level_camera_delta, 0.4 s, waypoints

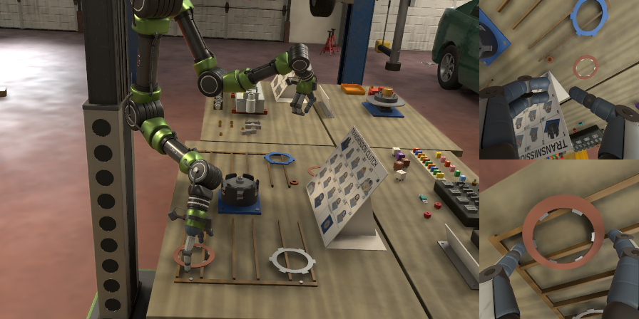R -85 809 1168, 0 100 1, 27 -1 96, 126, tips 0 -62 145, 12 79 143, -12 104 128. L 270 558 1758, -1 100 0, 64 1 77, 26, tips 0 22 129, 12 -21 131, -12 -21 130. Base. Camera 1650, 2 40 92, 100 -5 0

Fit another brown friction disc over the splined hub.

R499490499499500500500t500500500i500492503m500500500 L500500500500500500501t500500500i500500500m500500500 B500500500
